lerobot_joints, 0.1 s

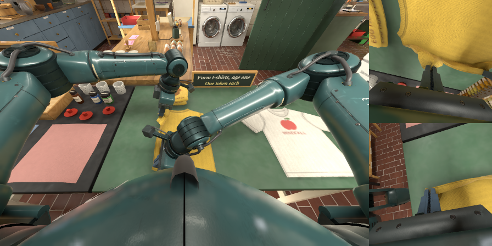R joints 93 16 -110 125 -115 43 30, 271 92 49, 0 54 -84, 100 -1 -1, 3. L joints 94 17 -98 88 89 -102 -15, 465 95 97, -2 33 -94, -100 -8 -1, 4. Torso joints 352. Base. Head 0 50. Camera 106 0 456, 64 0 -77, 0 -100 0
{"right_j1.pos": 92.7, "right_j2.pos": 15.6, "right_j3.pos": -109.8, "right_j4.pos": 125.3, "right_j5.pos": -114.9, "right_j6.pos": 43.1, "right_j7.pos": 29.8, "right_grip.pos": 3, "left_j1.pos": 94.1, "left_j2.pos": 17.1, "left_j3.pos": -98.0, "left_j4.pos": 88.3, "left_j5.pos": 88.8, "left_j6.pos": -102.0, "left_j7.pos": -15.0, "left_grip.pos": 3, "t1.pos": 352.4, "forward.pos": 0.0, "left.pos": 0.0, "turn_left.pos": 0.0, "pan.pos": 0.0, "tilt.pos": 50.0}

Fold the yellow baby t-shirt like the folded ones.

{"right_j1.pos": 90.2, "right_j2.pos": 20.4, "right_j3.pos": -110.4, "right_j4.pos": 127.8, "right_j5.pos": -120.4, "right_j6.pos": 39.7, "right_j7.pos": 29.8, "right_grip.pos": 0, "left_j1.pos": 95.8, "left_j2.pos": 11.1, "left_j3.pos": -101.8, "left_j4.pos": 83.7, "left_j5.pos": 90.7, "left_j6.pos": -101.8, "left_j7.pos": -19.9, "left_grip.pos": 5, "t1.pos": 351.5, "forward.pos": 0.1, "left.pos": 0.0, "turn_left.pos": 0.0, "pan.pos": 0.0, "tilt.pos": 49.9}
